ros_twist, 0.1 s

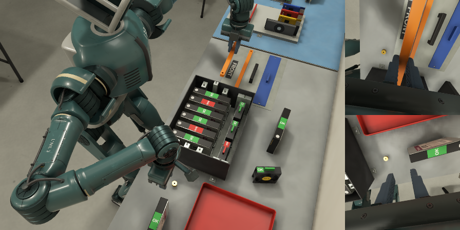R 347 -299 192, 0 0 -100, 0 -100 0, 32. L 368 320 170, 0 -1 -100, 100 -1 0, 15. Base. Camera 514 -627 1017, -23 54 -81, 92 39 -1

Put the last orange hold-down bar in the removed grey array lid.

right_twist: {linear: {x: 0.000, y: 0.000, z: 0.000}, angular: {x: 0.00, y: 0.00, z: 0.00}}
right_gripper: {position: 0.032}
left_twist: {linear: {x: 0.019, y: 0.101, z: -0.234}, angular: {x: 0.00, y: 0.00, z: 0.00}}
left_gripper: {position: 0.000}
cmd_vel: {linear: {x: 0.000, y: 0.000}, angular: {z: 0.00}}
